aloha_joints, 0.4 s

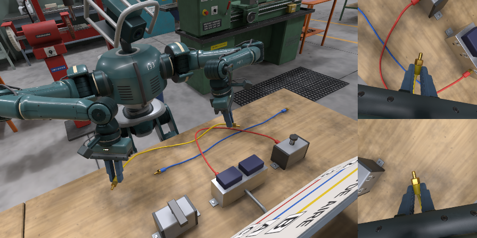R joints 119 40 -109 108 -85 86 -83, 471 -188 133, 22 -14 -96, -55 -84 0, 13. L joints 103 53 -87 117 89 -103 108, 424 240 137, 18 18 -97, 70 -71 0, 13. Torso joints 320. Base. Camera 938 -144 632, -75 28 -59, 41 91 -9
[1.796, 0.924, -1.519, 2.050, 1.557, -1.800, 1.882, 0.12, 2.073, 0.707, -1.905, 1.883, -1.476, 1.493, -1.445, 0.12, 0.320, 0.000, 0.000, 0.000]

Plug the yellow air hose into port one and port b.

[1.742, 0.904, -1.521, 2.008, 1.490, -1.694, 1.568, 0.00, 2.012, 0.609, -1.891, 1.833, -1.503, 1.399, -1.671, 0.00, 0.320, 0.000, 0.000, 0.000]
